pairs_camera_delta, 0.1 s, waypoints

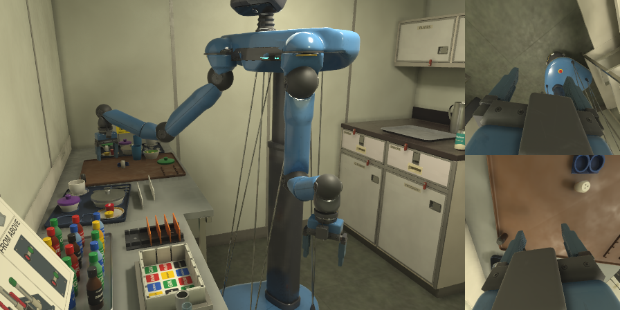R -619 7 1764, -3 95 31, 78 -17 60, 75. L 274 305 1075, 1 96 26, -88 -12 46, 94. Base. Camera 1445, -1 -96 -26

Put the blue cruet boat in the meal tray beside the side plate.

R: position x=+21 y=-21 z=+133 rotation rx=-2.5 ry=+9.0 rz=+0.2 | L: position x=+0 y=+0 z=+0 rotation rx=+0.3 ry=-0.1 rz=+0.4 | base forward=+0 left=+0 turn_left=+0.0
